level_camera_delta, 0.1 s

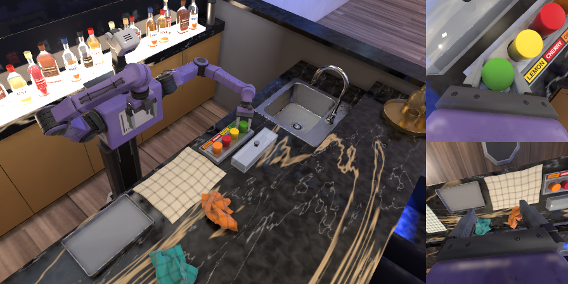R -210 826 866, 0 100 0, 66 0 75, 94. L 271 1210 1239, -6 82 -57, -99 0 11, 55. Base. Camera 1261, 6 73 68, 100 -8 0

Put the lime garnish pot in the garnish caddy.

R500500500 L500500500500500500510 B500500500
